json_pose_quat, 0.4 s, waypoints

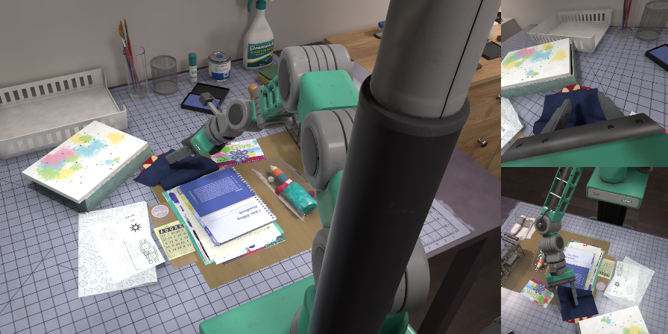R 745 3 807, 59 43 -68, 58 -81 0, 60. Camera -202 325 1624, 65 -37 -66, -46 -89 4
{"arm": {"position": [0.745, 0.003, 0.807], "rotation": [0.124, -0.873, -0.281, -0.378], "gripper": 0.060}}

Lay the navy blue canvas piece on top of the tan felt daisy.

{"arm": {"position": [0.700, -0.030, 0.881], "rotation": [0.123, -0.873, -0.281, -0.379]}}
